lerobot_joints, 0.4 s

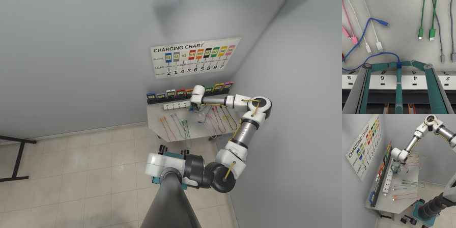R joints 97 30 -123 110 85 -60 -1, 522 -87 39, 0 0 -100, 16 99 0, 14, tips 0 -14 198, 13 7 199, -10 6 198. Torso joints 448. Base. Camera 36 4 1097, 35 7 -93, 20 -98 0
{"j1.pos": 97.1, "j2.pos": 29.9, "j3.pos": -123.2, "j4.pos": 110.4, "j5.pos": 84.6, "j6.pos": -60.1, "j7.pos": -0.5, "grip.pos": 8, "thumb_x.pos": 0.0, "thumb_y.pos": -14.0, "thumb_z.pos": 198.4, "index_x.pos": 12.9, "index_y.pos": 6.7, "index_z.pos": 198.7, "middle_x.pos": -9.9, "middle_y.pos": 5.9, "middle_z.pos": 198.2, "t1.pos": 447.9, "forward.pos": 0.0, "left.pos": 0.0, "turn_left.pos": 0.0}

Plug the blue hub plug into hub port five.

{"j1.pos": 96.8, "j2.pos": 29.2, "j3.pos": -122.9, "j4.pos": 109.1, "j5.pos": 85.2, "j6.pos": -60.3, "j7.pos": -0.8, "grip.pos": 0, "thumb_x.pos": 0.0, "thumb_y.pos": -10.0, "thumb_z.pos": 197.3, "index_x.pos": 7.4, "index_y.pos": 1.2, "index_z.pos": 196.7, "middle_x.pos": -10.3, "middle_y.pos": 5.8, "middle_z.pos": 198.2, "t1.pos": 448.0, "forward.pos": 0.0, "left.pos": 0.0, "turn_left.pos": 0.0}
